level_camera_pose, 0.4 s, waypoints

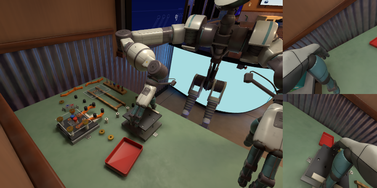R 39 519 553, 0 100 -4, -64 -3 -77, 119, tips 21 -22 147, 31 138 149, 6 138 150. L 311 359 221, -1 100 0, 55 1 84, 119, tips 21 14 152, 30 -130 154, 6 -130 154. Base. Camera 600, 2 56 83, 100 -4 0
R510630388500600496436497423119t500500500i500500500m500500500 L578590305499600500555501584119t500500500i500500500m500500500 B500500500

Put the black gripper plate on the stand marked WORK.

R510634388501600497436499423119t499529506i499474507m499487502 L578590305500600500555500584119
